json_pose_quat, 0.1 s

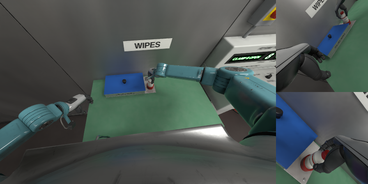R 544 -168 99, -2 -2 -100, 100 4 -2, 40, tips 15 17 124, 24 72 125, 6 72 125. L 332 250 179, 9 -3 -100, -93 35 -9, 40, tips 15 -19 124, 24 -75 125, 7 -75 125. Base. Head -7 58. Camera 94 -8 668, 52 -6 -85, -12 -99 0
{"right": {"position": [0.544, -0.168, 0.099], "rotation": [0.002, 0.692, 0.722, -0.013], "gripper": 0.040, "thumb": [0.015, 0.017, 0.124], "index": [0.024, 0.072, 0.125], "middle": [0.006, 0.072, 0.125]}, "left": {"position": [0.332, 0.250, 0.179], "rotation": [0.027, -0.569, 0.821, -0.038], "gripper": 0.040, "thumb": [0.015, -0.019, 0.124], "index": [0.024, -0.075, 0.125], "middle": [0.007, -0.075, 0.125]}, "base": [0.000, 0.000, 0.000], "head": [-0.122, 1.018]}

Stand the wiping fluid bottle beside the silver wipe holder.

{"right": {"position": [0.544, -0.168, 0.093], "gripper": 0.026, "thumb": [0.017, 0.037, 0.121], "index": [0.023, 0.062, 0.123], "middle": [0.006, 0.064, 0.123]}, "left": {"gripper": 0.041, "index": [0.024, -0.074, 0.125]}, "head": [-0.119, 1.018]}
